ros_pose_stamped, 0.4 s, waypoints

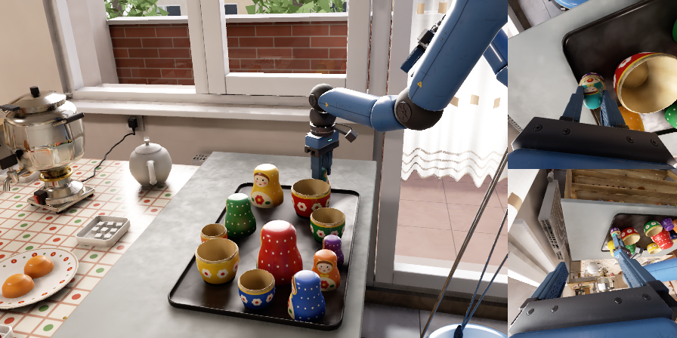R 408 -223 330, 47 39 -79, -64 77 0, 94. L 534 59 83, 2 0 -100, 10 99 0, 33. Base. Camera -122 1113 676, 59 -69 -42, -77 -63 -5
right_pose: {position: {x: 0.4077, y: -0.2234, z: 0.3296}, orientation: {x: -0.322, y: 0.889, z: 0.110, w: 0.305}}
right_gripper: {position: 0.0940}
left_pose: {position: {x: 0.5337, y: 0.0591, z: 0.0831}, orientation: {x: 0.052, y: 0.999, z: -0.001, w: 0.011}}
left_gripper: {position: 0.0328}
base: {forward: 0.0000, left: 0.0000, turn_left: 0.000}

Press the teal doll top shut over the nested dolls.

right_pose: {position: {x: 0.4082, y: -0.2232, z: 0.3296}, orientation: {x: -0.320, y: 0.892, z: 0.107, w: 0.300}}
left_pose: {position: {x: 0.5337, y: 0.0593, z: 0.0829}, orientation: {x: 0.052, y: 0.999, z: -0.001, w: 0.012}}
left_gripper: {position: 0.0428}
base: {forward: -0.0001, left: 0.0002, turn_left: 0.000}
